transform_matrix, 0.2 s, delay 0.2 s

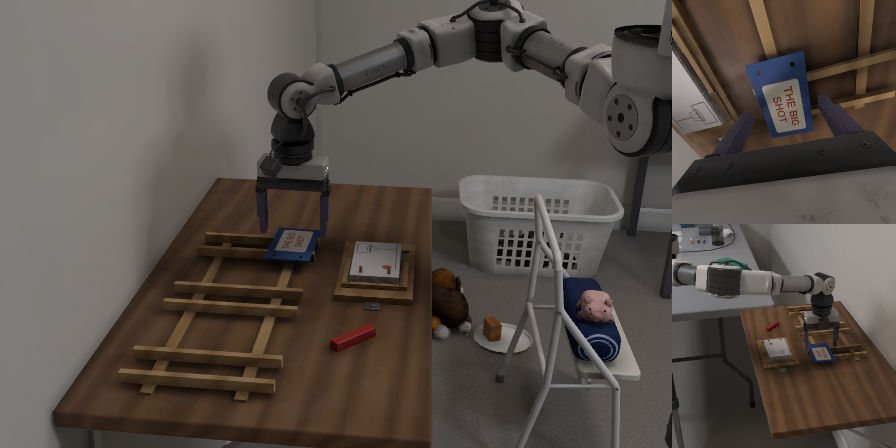R 774 36 52, 0 0 -100, 95 32 0, 91. Base. Camera 134 1143 604, 41 -82 -39, -89 -46 1
matrix: -0.323 0.946 -0.004 0.774 0.946 0.323 0.002 0.036 0.004 -0.003 -1.000 0.052; gripper: 0.091
base: 0.000 0.000 0.000

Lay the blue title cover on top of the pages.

matrix: -0.323 0.946 -0.003 0.774 0.946 0.323 0.003 0.035 0.004 -0.002 -1.000 0.040
